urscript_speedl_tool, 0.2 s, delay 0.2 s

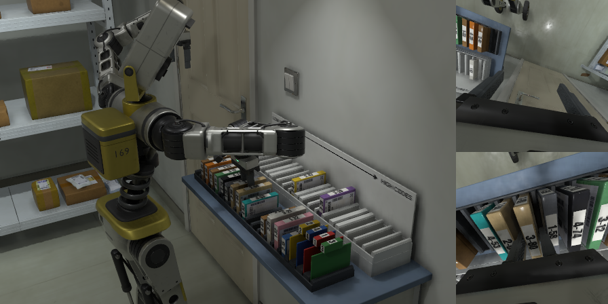R 41 854 1598, 12 99 6, -45 0 89, 28. L -203 545 2041, 0 100 0, -56 0 83, 110. Base. Camera 941, -1 41 91, 100 3 0

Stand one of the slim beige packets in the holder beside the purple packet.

speedl(in_tool([0.000, 0.000, 0.000, 0.00, 0.00, 0.00]), a=5) # right
rq_move(254) # right
speedl(in_tool([0.000, 0.000, 0.000, 0.00, 0.00, 0.00]), a=5) # left
rq_move(0) # left
set_base([0.000, 0.000, 0.00])
